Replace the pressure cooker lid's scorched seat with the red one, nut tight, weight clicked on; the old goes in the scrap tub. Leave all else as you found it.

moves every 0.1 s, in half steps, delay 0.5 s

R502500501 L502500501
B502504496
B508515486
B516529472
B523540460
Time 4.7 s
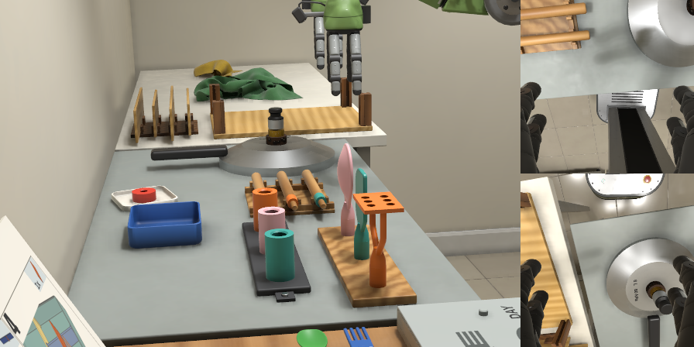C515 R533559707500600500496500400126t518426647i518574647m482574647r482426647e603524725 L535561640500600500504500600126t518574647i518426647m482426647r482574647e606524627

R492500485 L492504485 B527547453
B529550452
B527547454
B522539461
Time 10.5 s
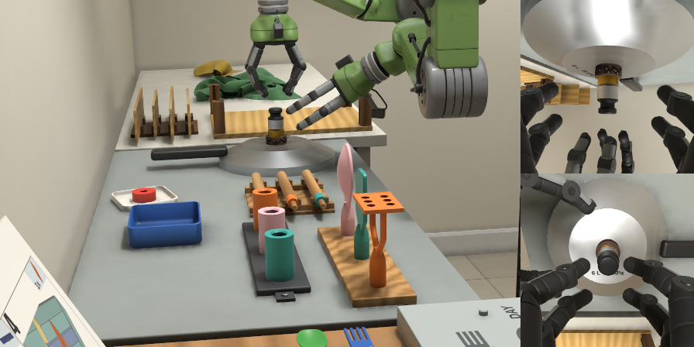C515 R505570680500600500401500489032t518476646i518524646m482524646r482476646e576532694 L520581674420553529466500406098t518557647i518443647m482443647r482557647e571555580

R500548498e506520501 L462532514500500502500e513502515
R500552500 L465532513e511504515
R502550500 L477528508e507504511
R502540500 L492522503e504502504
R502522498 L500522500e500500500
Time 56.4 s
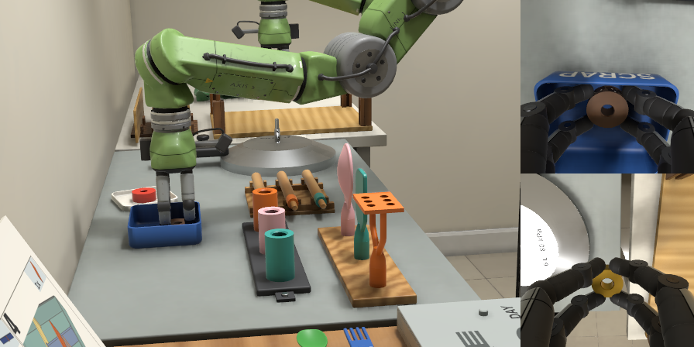C515 R505575718500600500492500600003t519491646i518510645m482510646r482490645e579528702 L463602570500600500510500400027t519522646i518478647m482478646r482522646e537547592

Ri504489495m504489495r504510496 Lt499501500i500499500m500499501r500501500
Ri504489495m504489495r504510496
Ri504489495m504489495r504510496
Ri504489495m504489495r504510496
Ri504489495m504489495r504510496
Ri504489495m504489495r504510496
Ri504489495m504489495r504510496 L502494502
Ri504489495m504489495r504510496 L502476502
Ri504489495m504489495r504510496 L502454502t500503500i500497500m500497500r500502500
Ri504489495m504489495r504510496 L499438506t500506500i500494500m500494500r500505500
Ri504489495m504489495r504510496 L497434514500502500500r500505500
Ri504489495m504489495r504510496 L486452541500510500500
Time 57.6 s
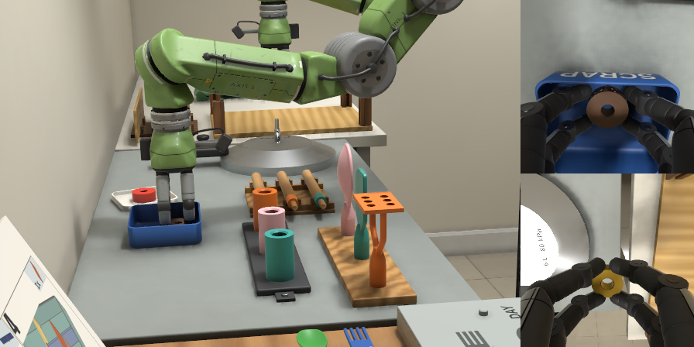C515 R505575718500600500492500600003t519491646i518510645m482510646r482490645e579528702 L463602571500600500510500400030t518523646i518477646m482477647r482524647e537547592

Ri504489495m504489495r504510496 L471474571500520500500
Ri504489495m504489495r504510496 L463488591500526498500
Ri504489495m504489495r504510496 L461492595500528500500
Ri504489495m504489495r504510496 L461492595500528500500
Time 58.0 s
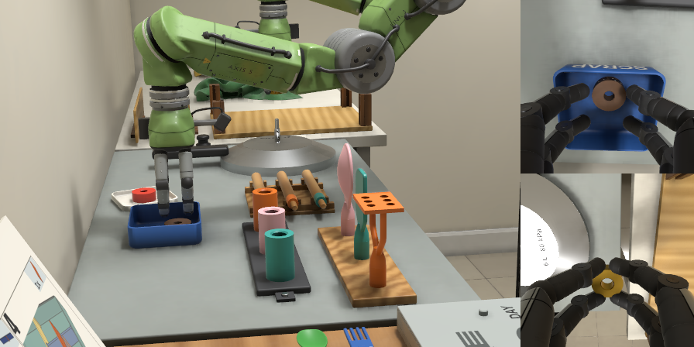C515 R505575718500600500492500600003t519491646i518510645m482510646r482490645e579528702 L463591572500600500509500400040t518528646i518472646m482472647r482527647e536544593

Ri504489495m504489495r504510496 L463490595502526500500
Ri504489495m504489495r504510496 L463492595502526500500
Ri504489495m504489495r504510496 L463494591502526502500
Ri504489495m504489495r504510496 L470496575500520502500
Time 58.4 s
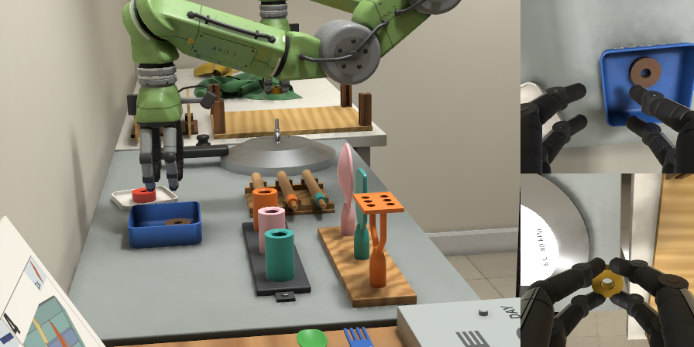C515 R505575718500600500492500600003t519491646i518510645m482510646r482490645e579528702 L455588589500600499492499400042t518529646i518471646m482471647r482529647e530541598

Ri504489495m504489495r504510496 L478496556500514502500
Ri504489495m504489495r504510496 L489496531502508500500
Ri504489495m504489495r504510496
Ri504489495m504489495r504510496 L502498500
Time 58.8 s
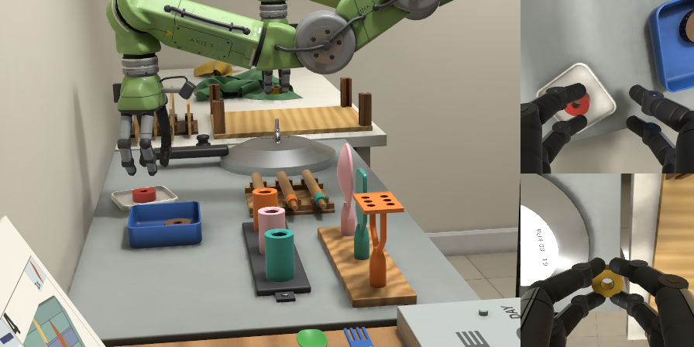C515 R505575718500600500492500600003t519491646i518510645m482510646r482490645e580528702 L447586609501600500473500404042t518529646i518471646m482471647r482529647e522537605

Ri504489495m504489495r504510496
Ri504489495m504489495r504510496 L502500498
Ri504489495m504489495r504510496 L504516500
Ri504489495m504489495r504510496 L506536503t500498500i500502500m500503500r500498500
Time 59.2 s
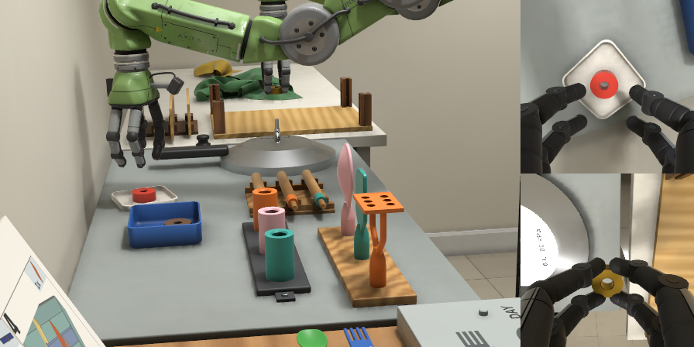C515 R505575718500600500492500600003t519491646i518510645m482510646r482490645e580528702 L443586617501600500466500406042t518529646i518471646m482471647r482529647e519535608

Ri504489495m504489495r504510496 L506550503t500496500i500505500m500505500r500495500
Ri504489495m504489495r504510496 L506554503t500496500m500505500
Ri504489495m504489495r504510496 L506552503500500502500t500496500i500505500m500505500r500495500
Ri504489495m504489495r504510496 L504546500t500496500i500505500m500505500r500495500
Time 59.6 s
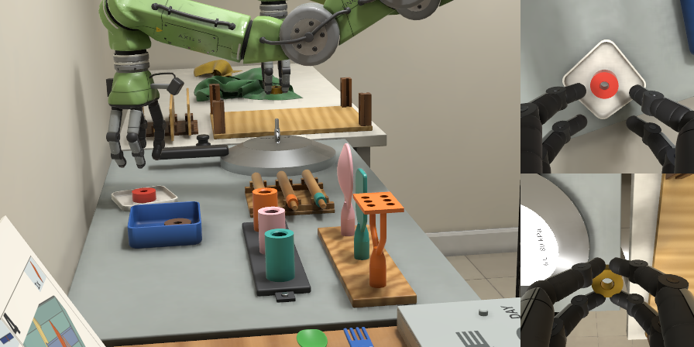C515 R505575718500600500492500600003t519491646i518510645m482510646r482490645e580528702 L443587616500600500467500406042t518529646i518471646m482471647r482529647e519536608

Ri504489495m504489495r504510496 L502526500t500496500i500505500m500505500r500495500
Ri504489495m504489495r504510496 Lt500496500i500505500m500505500r500495500
Ri504489495m504489495r504510496 L502498500t500496500i500505500m500506500r500495500
Ri504489495m504489495r504510496 Lt500498500i500503499m500504499r500496499
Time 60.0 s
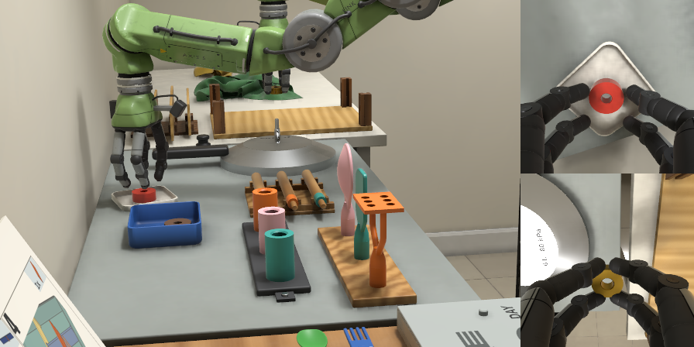C515 R505575718500600500492500600003t519491646i518510645m482510646r482490645e580528702 L444599617501600500467500406033t518525646i518476646m482476647r482524647e521539608

Ri504489495m504489495r504510496 Lt500495498i500509497m500510496r500491496
Ri504489495m504489495r504510496 Lt500491496i500514494m500515494r500485494
Ri504489495m504489495r504510496 Lt500490496i500514494m500515494
Ri504489495m504489495r504510496 Li500514495
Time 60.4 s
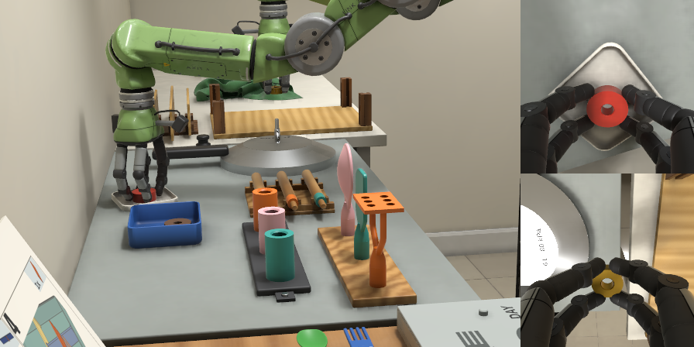C515 R505575718500600500492500600003t519491646i518510645m482510646r482490645e580528702 L444602617500600500467500406026t518521647i518480647m482480647r482520647e521540608

Ri504489495m504489495r504510496 Lm500513495
Ri504489495m504489495r504510496
Ri504489495m504489495r504510496 L502496500i500513496
Ri504489495m504489495r504510496 L502476500
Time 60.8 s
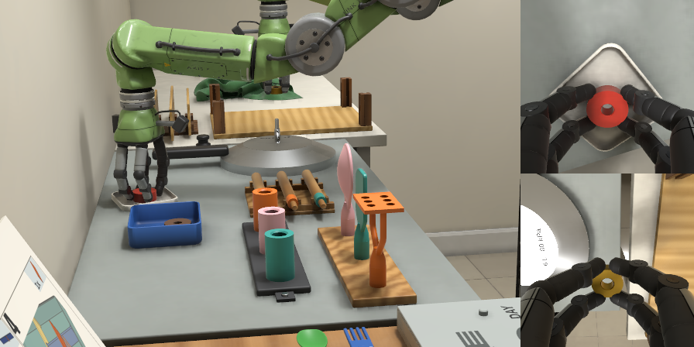C515 R505575718500600500492500600003t519491646i518510645m482510646r482490645e580528702 L444602617500600500467500406023t518520646i518481646m482482646r482519646e521540608

Ri504489495m504489495r504510496 L504454500
Ri504489495m504489495r504510496 L517444516
Ri504489495m504489495r504510496 L535450534
Ri504489495m504489495r504510496 L553460553
Ri504489495m504489495r504510496 L566470567
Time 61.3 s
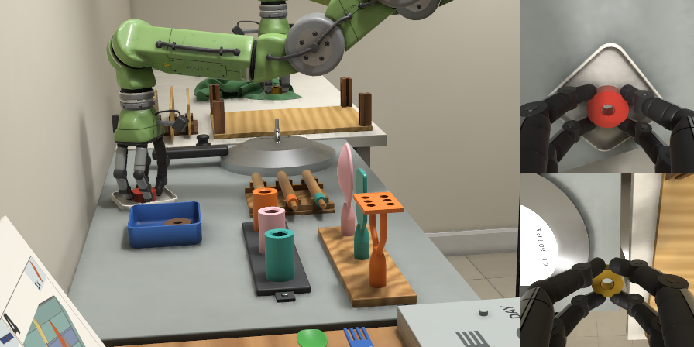C515 R505575718500600500492500600003t519491646i518510645m482510646r482490645e580528702 L444602617500600500467500406022t518520646i518482646m482482646r482519646e521540608

Ri504489495m504489495r504510496 L573476573
Ri504489495m504489495r504510496 L573478575
Ri504489495m504489495r504510496 L573478573
Ri504489495m504489495r504510496 L573478573
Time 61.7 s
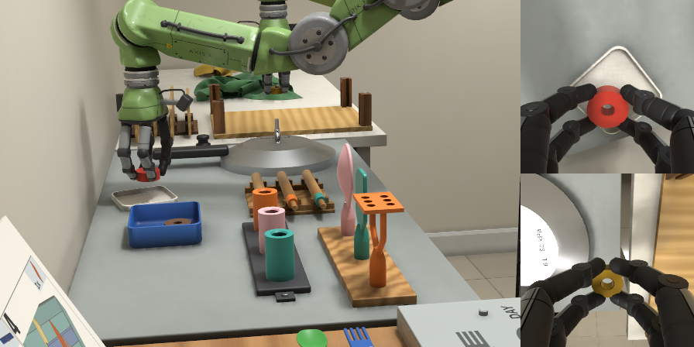C515 R505575718500600500492500600003t519491646i518510645m482510646r482490645e580528702 L448591622499600500467500406022t519520646i518482646m482482646r482519646e526540610

Ri504489495m504489495r504510496 L573478573
Ri504489495m504489495r504510496 L573478575
Ri504489495m504489495r504510496 L573478575
Ri504489495m504489495r504510496 L573480573
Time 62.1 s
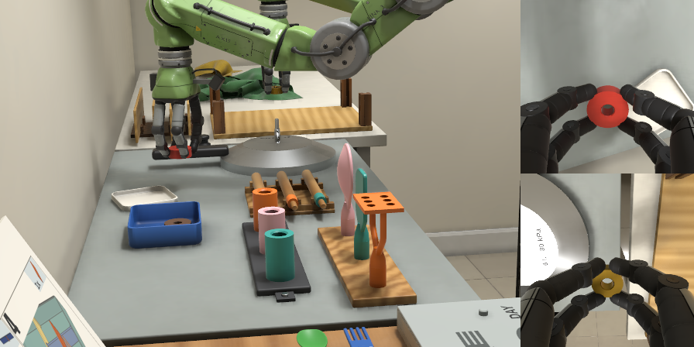C515 R506575718500600500492500600003t519491646i518510645m482510646r482490645e579528702 L463586637499600499467499406022t519520646i518482646m482482646r482519646e536543615

Ri504489495m504489495r504510496 L573482573
Ri504489495m504489495r504510496 L573484573
Ri504489495m504489495r504510496 L573488574
Ri504489495m504489495r504510496 L571492571
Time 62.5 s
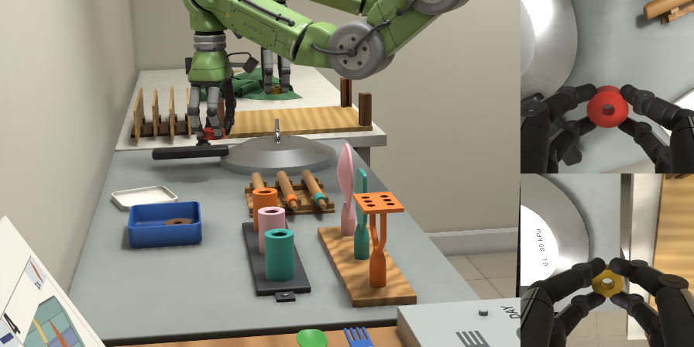C515 R505575718500600500492500600003t519491646i518510645m482510646r482490645e579528702 L478581653499600499467499406022t519520646i518482646m482482646r482519646e544543618

Ri504489495m504489495r504510496 L558494560
Ri504489495m504489495r504510496 L544496545
Ri504489495m504489495r504510496 L526498523
Ri504489495m504489495r504510496
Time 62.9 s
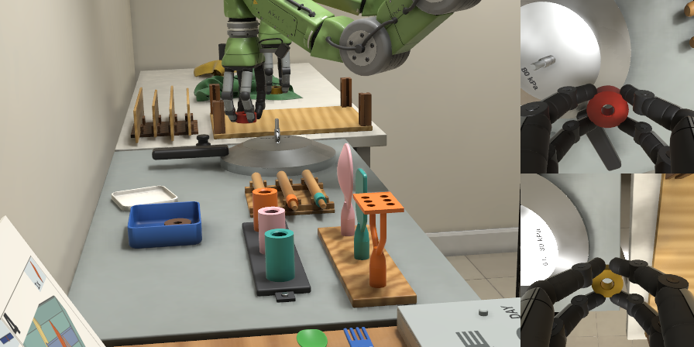C515 R505575718500600500492500600003t519491646i518510645m482510646r482490645e579528702 L493578669499600499467499406022t519520646i518482646m482482646r482519646e549543622

Ri504489495m504489495r504510496 L502500498
Ri504489495m504489495r504510496
Ri504489495m504489495r504510496
Ri504489495m504489495r504510496
